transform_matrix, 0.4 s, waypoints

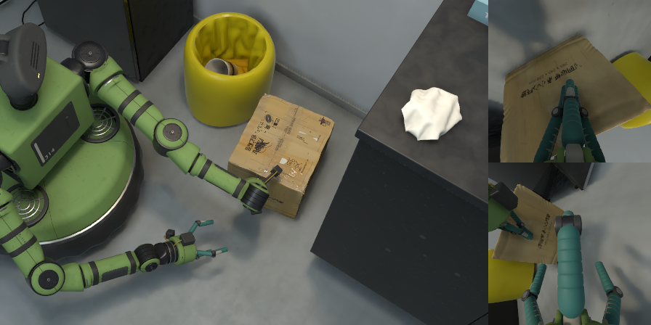R 578 94 117, 53 78 -35, 70 -63 -35, 102. L 573 284 147, -27 43 -86, -95 -28 16, 2. Camera 925 -465 1954, -21 40 -89, 84 55 5
right matrix: 0.490 0.696 0.525 0.578 0.058 -0.627 0.777 0.094 0.870 -0.350 -0.348 0.117; gripper: 0.102
left matrix: 0.172 -0.947 -0.272 0.573 -0.856 -0.280 0.434 0.284 -0.487 0.158 -0.859 0.147; gripper: 0.002

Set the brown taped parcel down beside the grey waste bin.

right matrix: 0.490 0.696 0.525 0.578 0.058 -0.627 0.777 0.094 0.870 -0.350 -0.347 0.117
left matrix: 0.175 -0.946 -0.272 0.568 -0.857 -0.283 0.431 0.360 -0.485 0.158 -0.860 0.147; gripper: 0.000
